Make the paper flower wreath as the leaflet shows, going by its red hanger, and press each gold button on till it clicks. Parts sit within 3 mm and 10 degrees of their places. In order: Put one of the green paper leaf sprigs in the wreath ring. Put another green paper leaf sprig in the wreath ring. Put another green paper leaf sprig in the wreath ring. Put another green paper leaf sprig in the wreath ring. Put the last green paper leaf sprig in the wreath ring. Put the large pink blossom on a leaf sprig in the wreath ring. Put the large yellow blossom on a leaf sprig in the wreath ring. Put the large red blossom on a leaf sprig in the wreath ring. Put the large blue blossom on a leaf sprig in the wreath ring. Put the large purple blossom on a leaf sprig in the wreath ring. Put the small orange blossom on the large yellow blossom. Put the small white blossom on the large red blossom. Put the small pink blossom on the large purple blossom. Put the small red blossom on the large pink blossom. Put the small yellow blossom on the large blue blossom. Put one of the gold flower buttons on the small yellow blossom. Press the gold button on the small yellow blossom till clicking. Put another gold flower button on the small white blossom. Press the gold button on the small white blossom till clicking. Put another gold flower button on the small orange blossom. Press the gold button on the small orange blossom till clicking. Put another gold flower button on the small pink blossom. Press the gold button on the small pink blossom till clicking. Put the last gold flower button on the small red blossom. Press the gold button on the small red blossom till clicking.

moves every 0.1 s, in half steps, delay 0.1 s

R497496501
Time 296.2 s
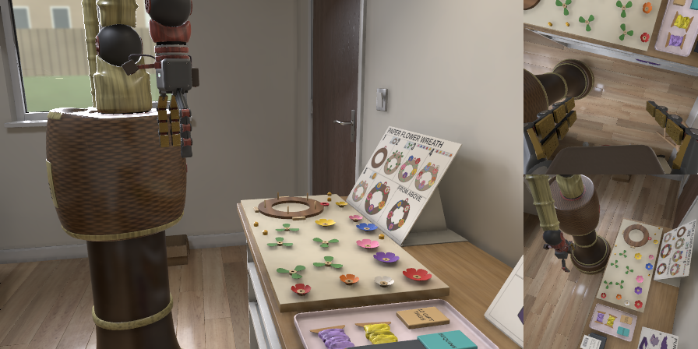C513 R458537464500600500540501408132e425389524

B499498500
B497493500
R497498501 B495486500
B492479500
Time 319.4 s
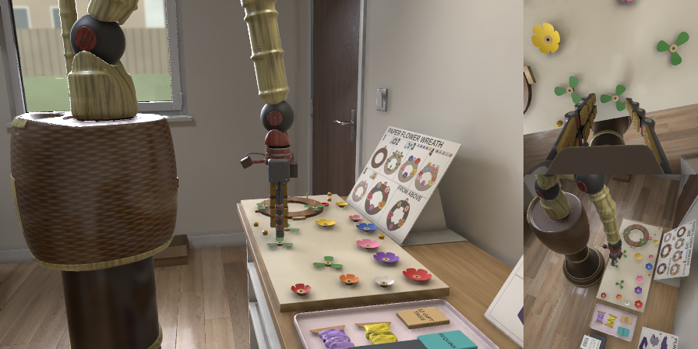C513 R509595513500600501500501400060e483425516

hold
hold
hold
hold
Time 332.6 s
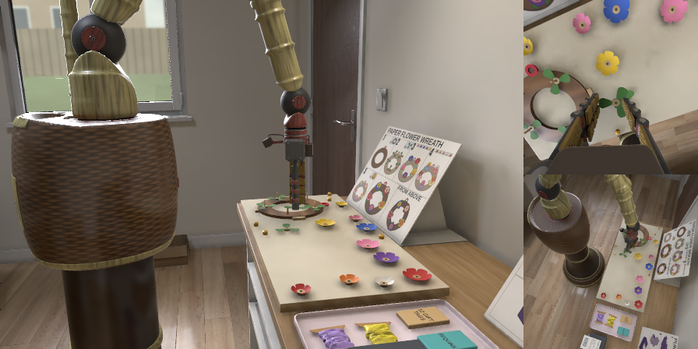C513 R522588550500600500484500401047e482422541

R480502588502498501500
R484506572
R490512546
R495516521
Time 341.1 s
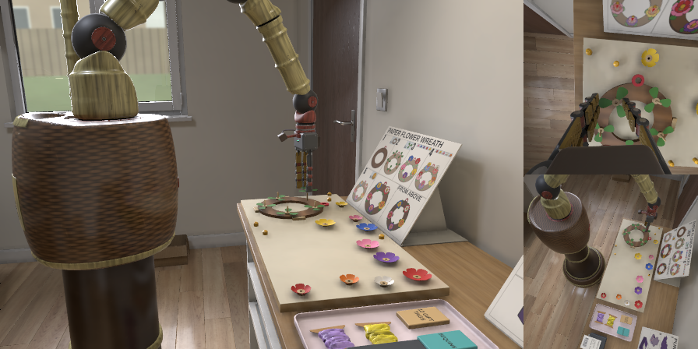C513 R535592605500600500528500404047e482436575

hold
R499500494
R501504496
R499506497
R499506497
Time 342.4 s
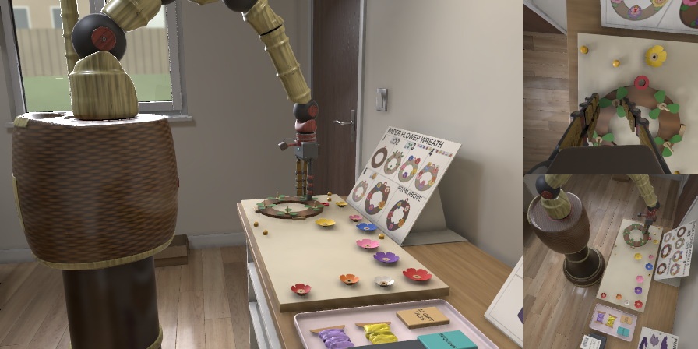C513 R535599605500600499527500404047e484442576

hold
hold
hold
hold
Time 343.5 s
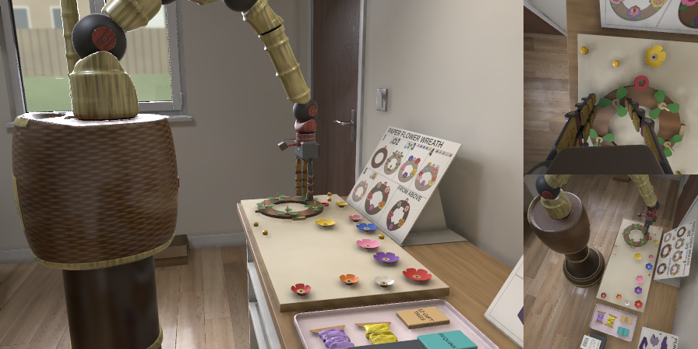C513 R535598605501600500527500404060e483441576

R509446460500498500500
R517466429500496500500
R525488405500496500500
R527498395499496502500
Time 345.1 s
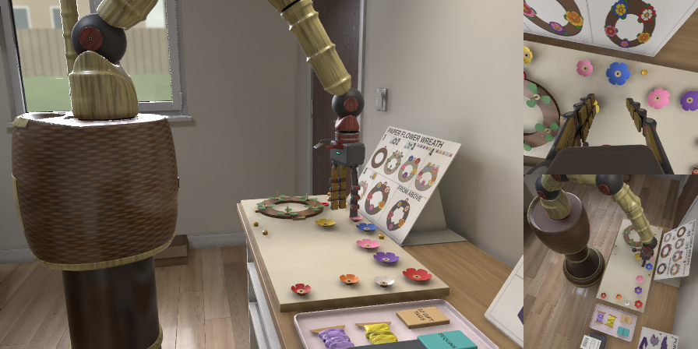C513 R556589530500600501537501407064e494434529

R524500402497496501500
R521510410
R519520428498498499500
R511530456
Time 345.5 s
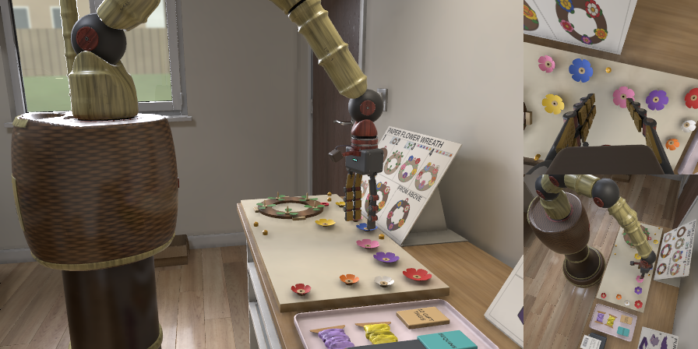C513 R562590509499600501540501408064e496439516

R503530482498498499500
R497516498
R498502503
hold
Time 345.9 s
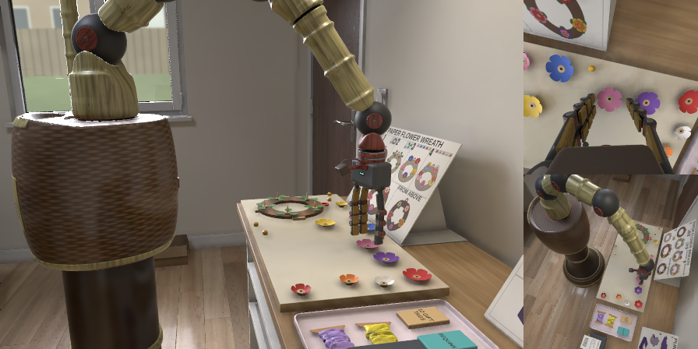C513 R564596503499600501541501409064e498445512

hold
hold
R497500501
R498506503
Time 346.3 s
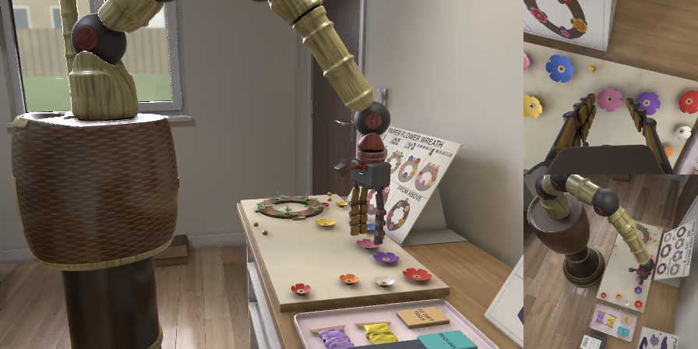C513 R564596503500600500541500409064e498445512

R497512505
R497514505
R498512503500500500482
R496506502
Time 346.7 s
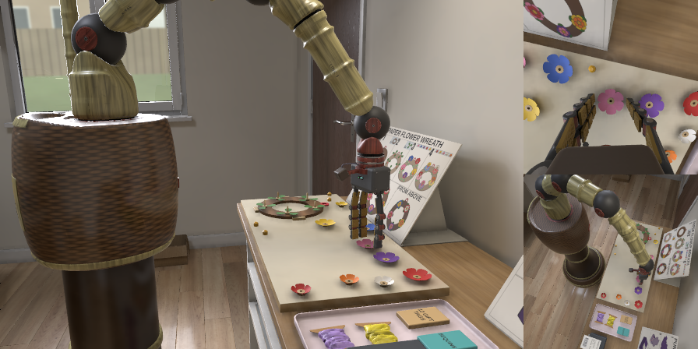C513 R564599503500600500541500409064e499447513

hold
hold
R497496501
hold
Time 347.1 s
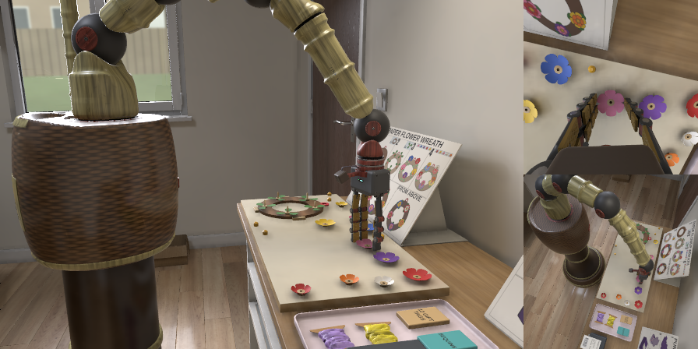C513 R564601504500600500541500409054e499448513

hold
hold
hold
hold
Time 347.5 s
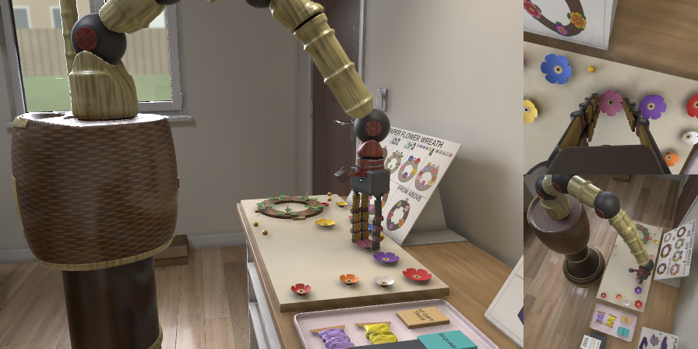C513 R564601504500600500541500409048e499448513

hold
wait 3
R497494501
R497484501
R496466502
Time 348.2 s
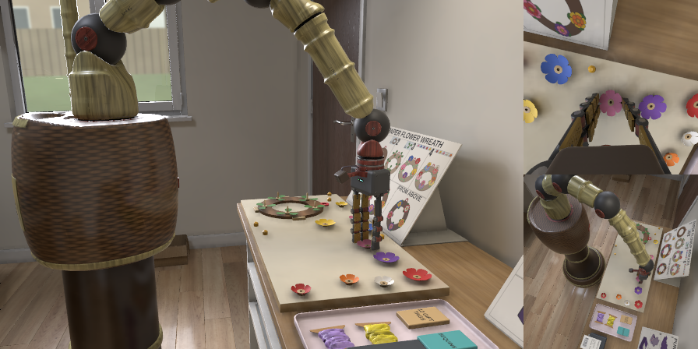C513 R564601504500600500541500409046e499448513

R494442508
R488432521
R473446549
R458468578500498500500
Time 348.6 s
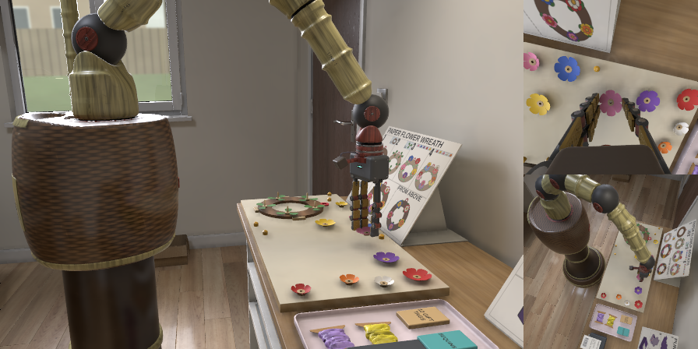C513 R563591505500600500541500409046e496440514

R452486593
R451494595
R448498596
R449496594502498501500
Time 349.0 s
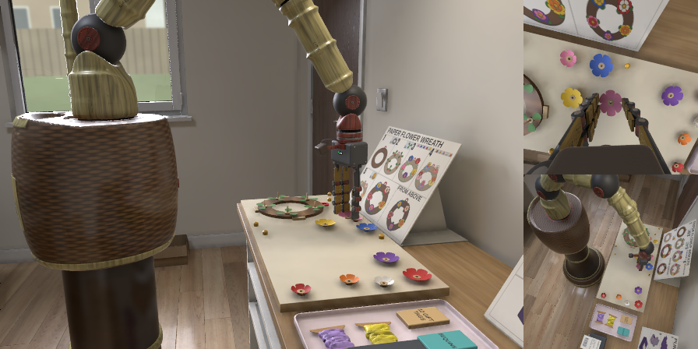C513 R553587524500600500542500409046e492432525

R449496594
R450496597
R450498597500498500500
R448496596
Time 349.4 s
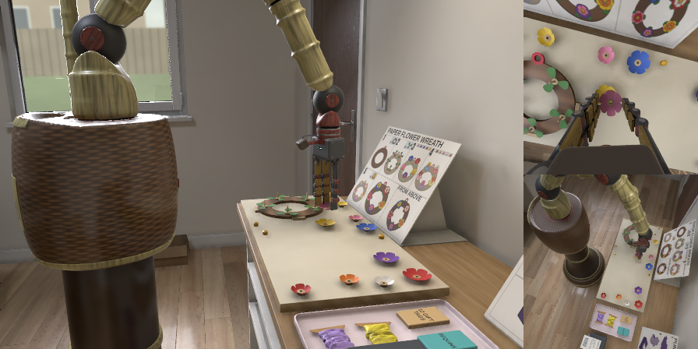C513 R543587544500600500542500409046e488428538

R448496596
R449496594502498501500
R451498595
R451496595
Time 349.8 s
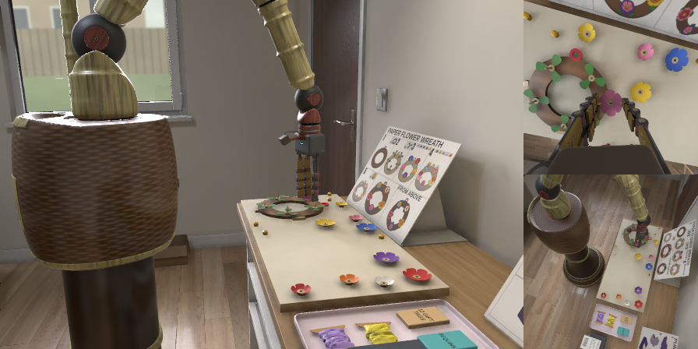C513 R532587565500600499544499410046e483425551

R449496594503498499500
R451498592
R449498591
R452498591
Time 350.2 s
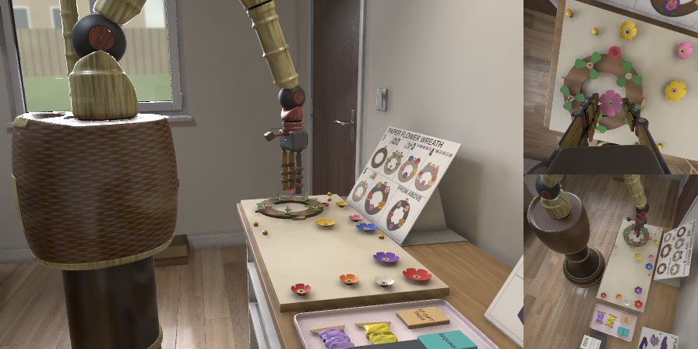C513 R522587585501600499544499410046e477424565

R456500581502498501500
R464504565
R477512540
R489516519
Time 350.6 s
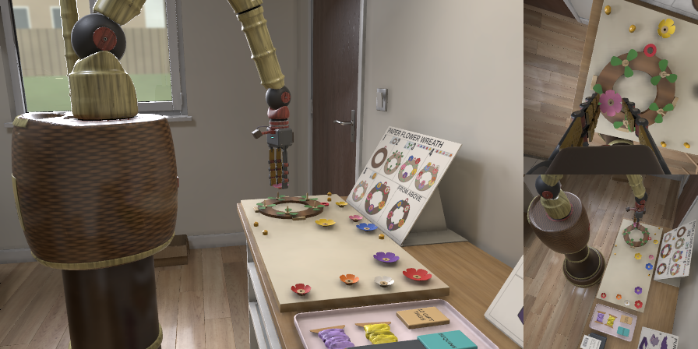C513 R512588603501600499545499411046e471425576

R497510505
hold
hold
hold
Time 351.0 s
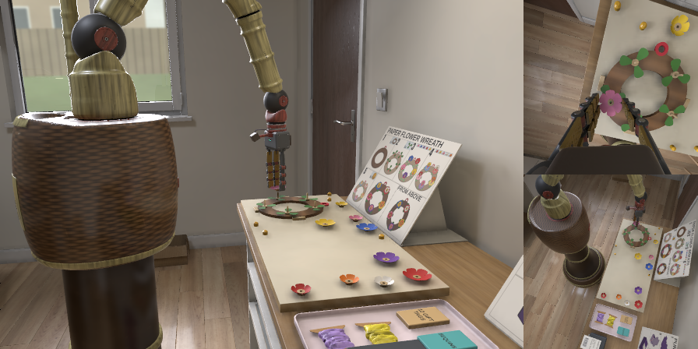C513 R511591606500600500545499411046e471427579

hold
hold
R499498497
R499502497
R499504497
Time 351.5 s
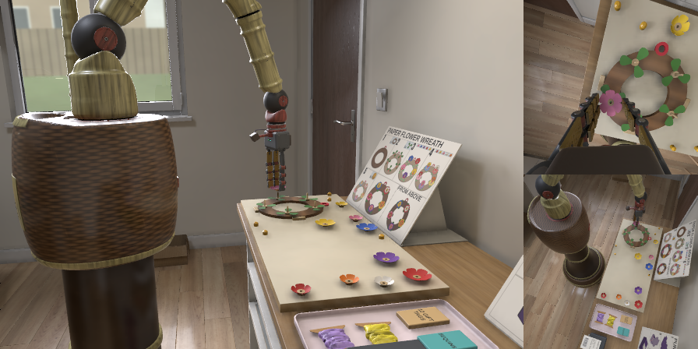C513 R511591606500600500545500411046e471427578

R499504497
R499506497
R498512499
R498516499
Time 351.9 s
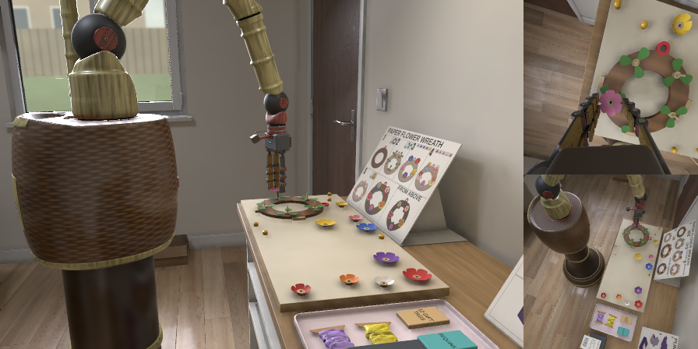C513 R511592606500600500545500411046e472429579

R499516497
R499514497500500500518
R499508497
hold
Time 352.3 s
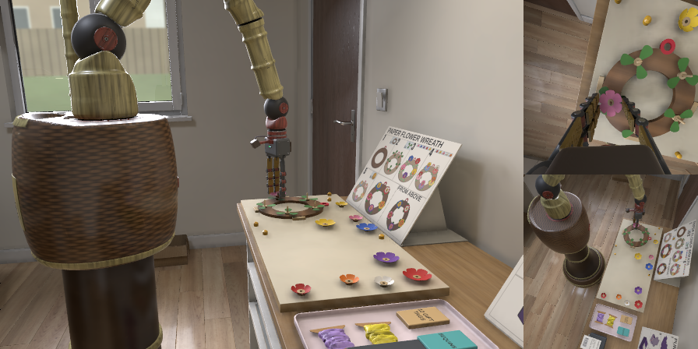C513 R511596606500600500545500411046e473432580

hold
hold
hold
hold
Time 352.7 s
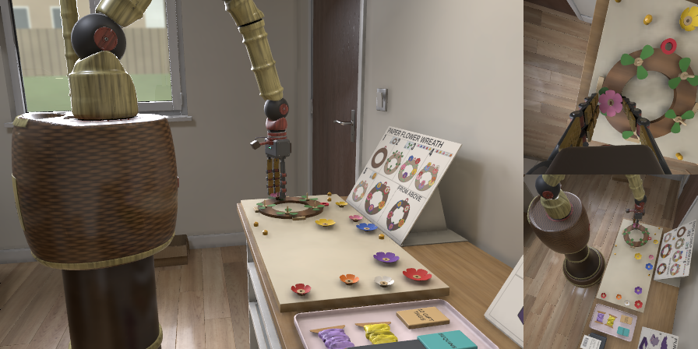C513 R511597606500600500545500411053e473433580

hold
hold
hold
R497492498
R497480498
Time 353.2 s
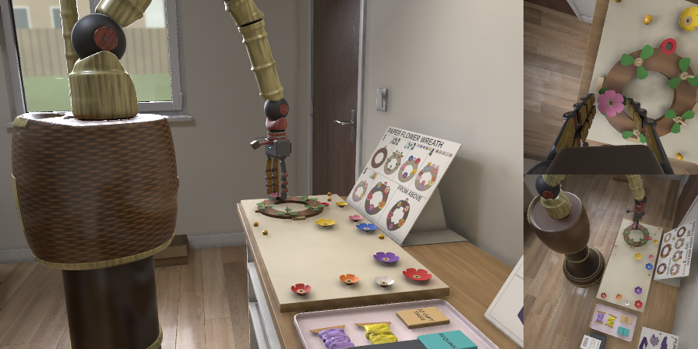C513 R511597606500600500545500411064e473433580

R503468492
R512460476500498500500
R520460453502494501500
R535474429502492501500
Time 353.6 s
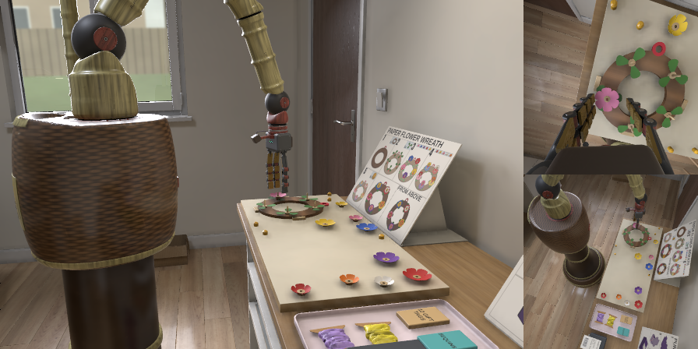C513 R513590603500600500546500411064e472428577

R543492413500494500500
R545500407498494499500
R545498407498492499500
R544496409498492499500
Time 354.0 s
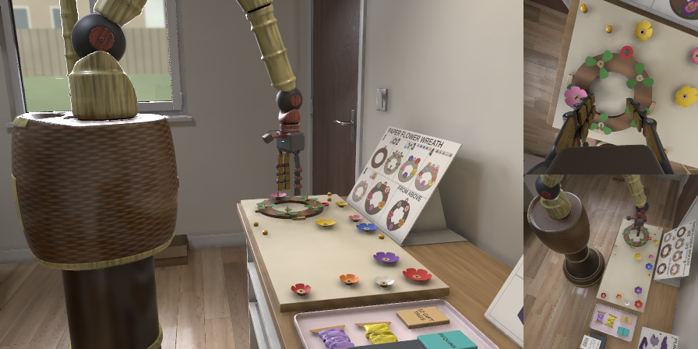C513 R521589588500600500550500414064e477426566

R544496409498492499500
R545496407498492499500
R545496407500494500500
R545498407500494500500
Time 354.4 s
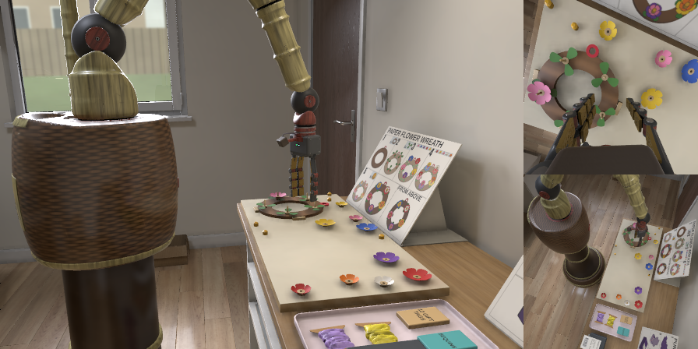C513 R532589566500600501556500417064e483426553

R543502410498492499500
R539512420498492499500
R530524436498494499500
R516532463
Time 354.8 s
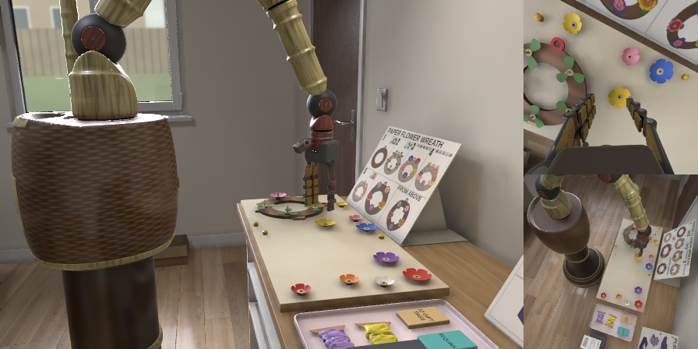C513 R541591547499600501561501420064e488430541

R506528487
R498514499
R496502502
hold
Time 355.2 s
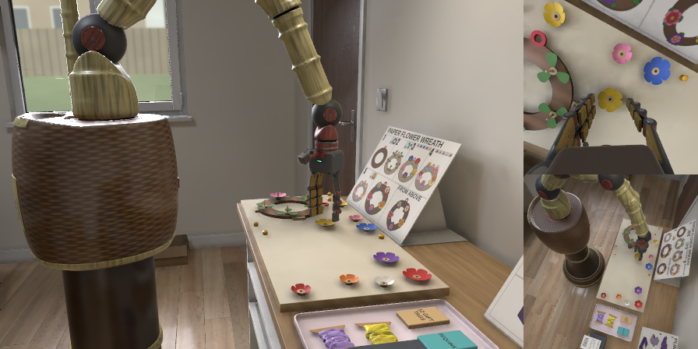C513 R543596544500600500561501421064e491435538

R497498501
hold
hold
R499498502
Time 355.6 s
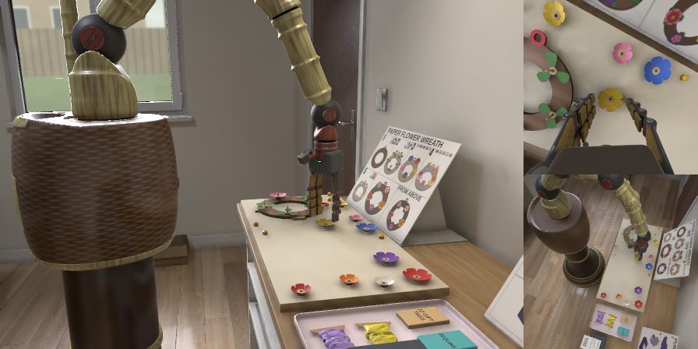C513 R543597544500600500561500421064e492435538

R499504502
R496512502500498500500
R496516502
R497514501500500500482
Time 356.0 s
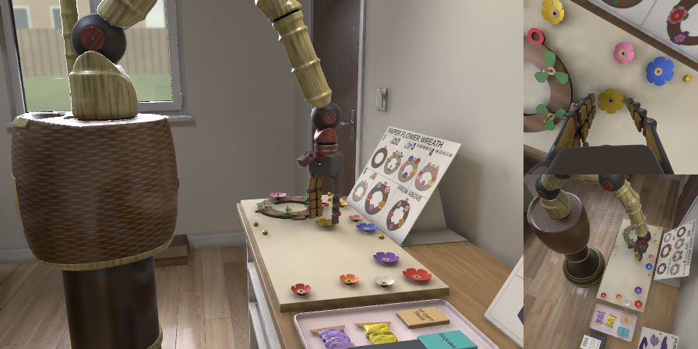C513 R543598544500600500561500421064e492437538

R497506501
R497500501
hold
hold
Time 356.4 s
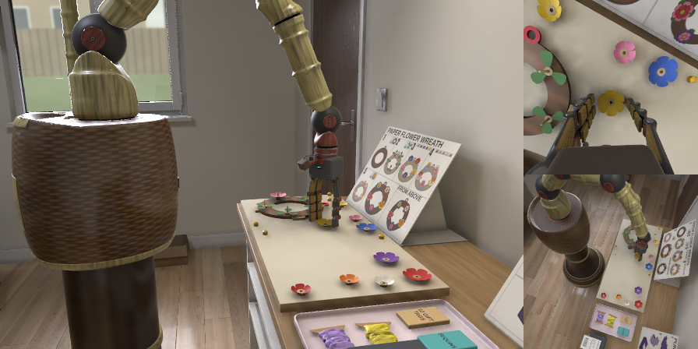C513 R543601545500600500561500421064e493439538

hold
hold
hold
hold
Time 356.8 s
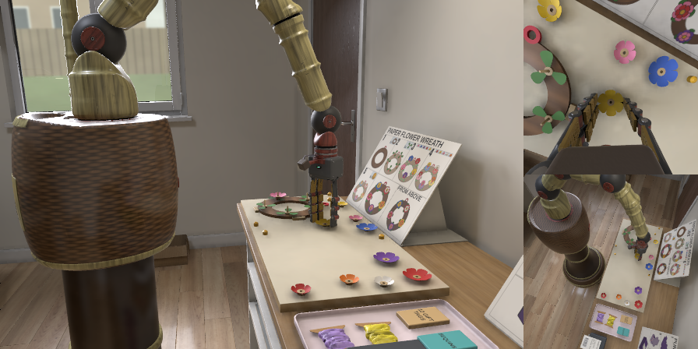C513 R543601545500600500561500421051e493439538

hold
hold
hold
hold
hold
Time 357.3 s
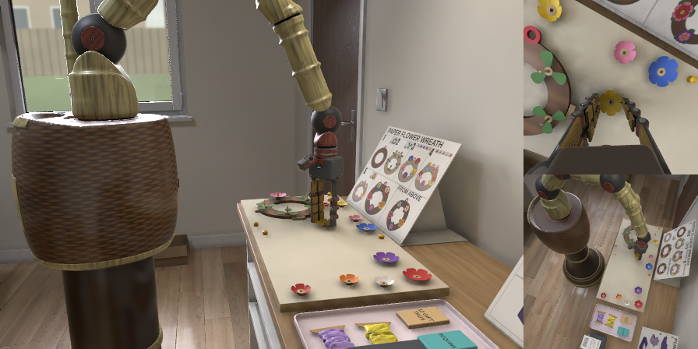C513 R543601545500600500561500421047e493439538

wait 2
R498494499
R498484499
R497466501498498499500
R492446504500494500500
R481436514500490500500
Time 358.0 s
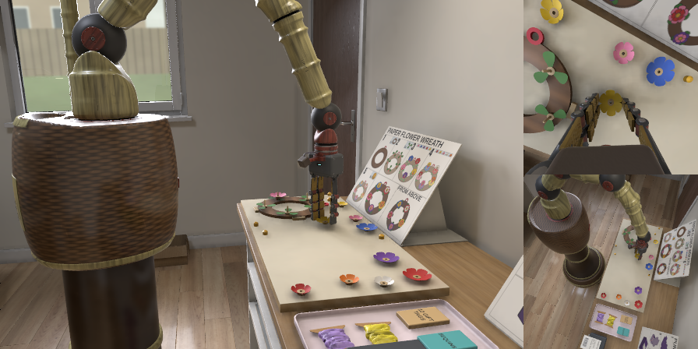C513 R543598544500600500562500422047e492436538

R456446535500486500500
R434468556500482500500
R422486567500482500500
R422496567500484500500
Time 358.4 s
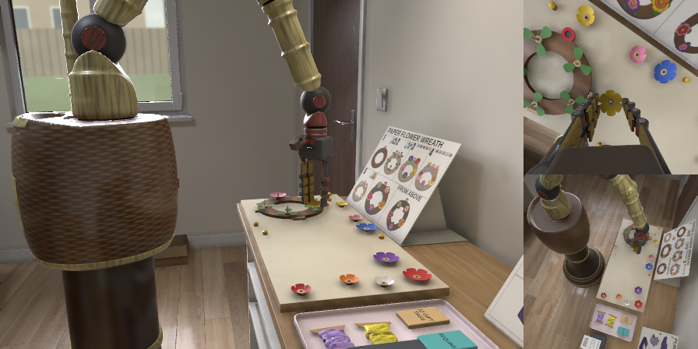C513 R534587551501600500570500428047e485425543

R429500560500486500500
R441506547501488503500
R461512529
R481516514502498501500
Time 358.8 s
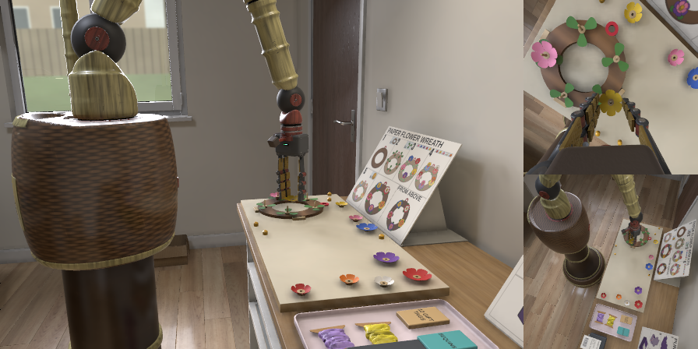C513 R519588564501600499577499436047e479422552

R493512503
hold
hold
hold
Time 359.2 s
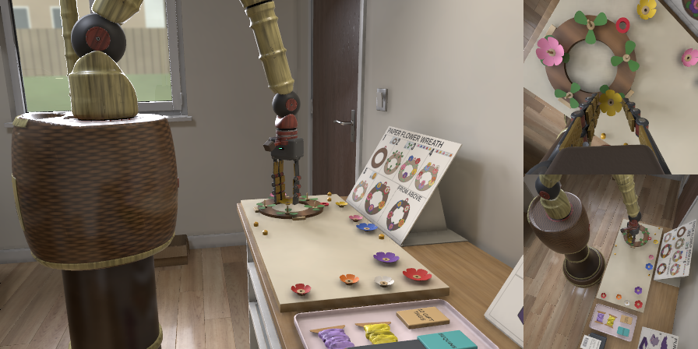C513 R517591566500600500578500437047e479424554

hold
hold
hold
R497498501
hold
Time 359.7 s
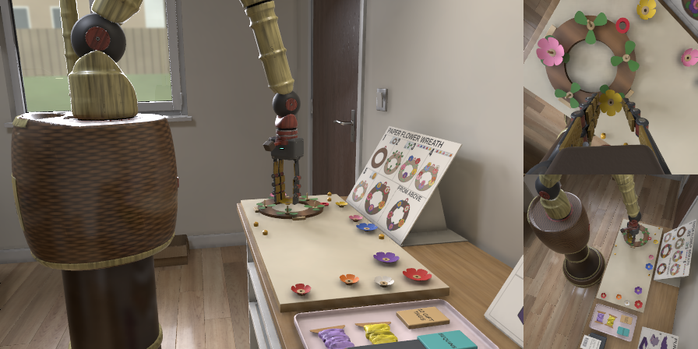C513 R517591566500600500577500437047e479424554

R497500501
hold
R498500499
R498502499
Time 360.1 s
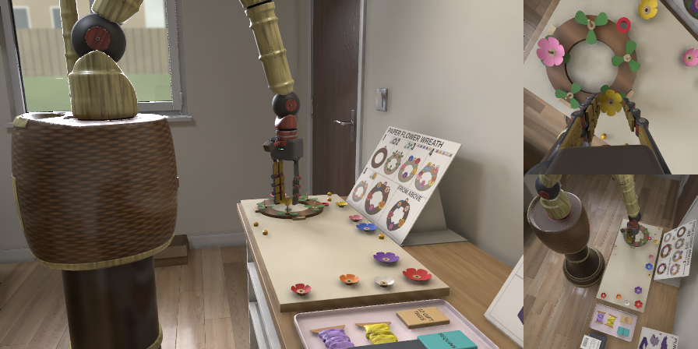C513 R517591567500600500577500437047e479424554

R498510499
R498514499
R497518498
R497518498500500500517
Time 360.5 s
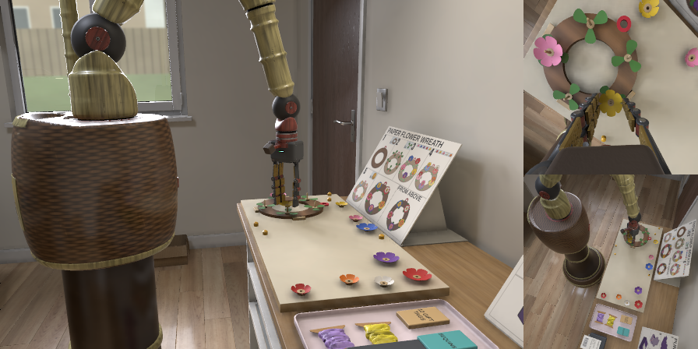C513 R517593567500600500577500437047e480426554

R498512499
hold
R498498499
hold
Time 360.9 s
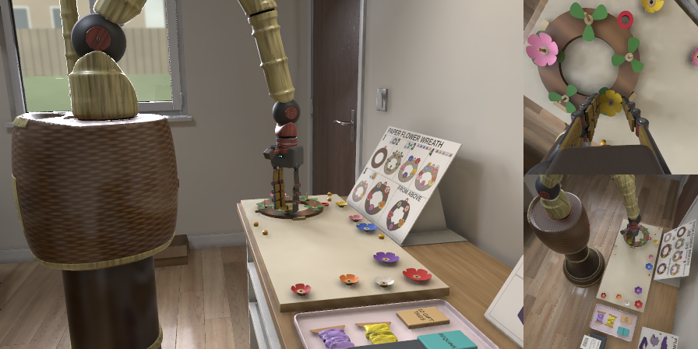C513 R517596567500600500577500437048e482429555

hold
hold
hold
R498492499
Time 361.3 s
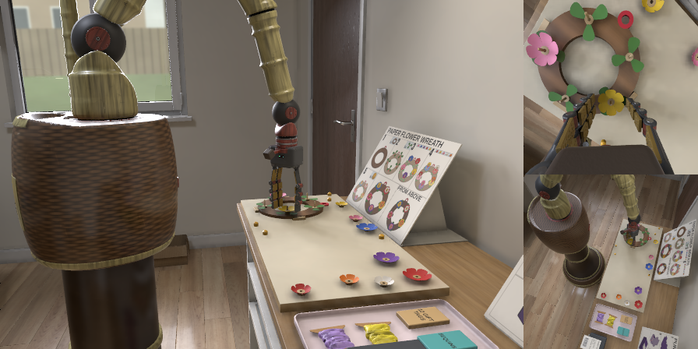C513 R517597567500600500577500437064e482429555

R498480499
R504468491
R517462468500502500500
R530466443
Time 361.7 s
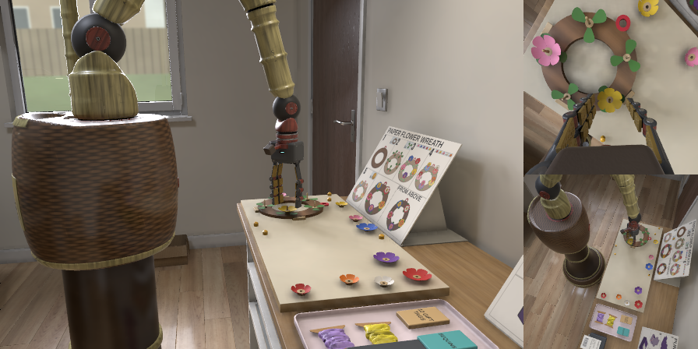C513 R518592565500600500577500437064e480426554

R543480420500504500500
R551492409500504500500
R555498404500504500500
R555498404
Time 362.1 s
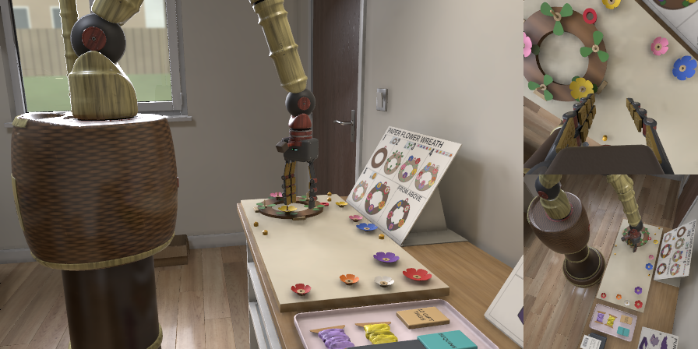C513 R527589549500600500576501435064e483424543

R551498406498504499500
R551496406498504499500
R552496407498504499500
R552496407498504499500
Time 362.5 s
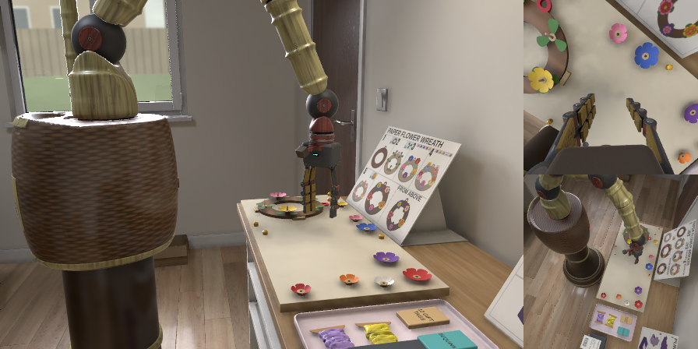C513 R539589528500600501574501433064e488427529

R552496407498504499500
R551496409498504499500
R551496409498504499500
R551496409498504499500
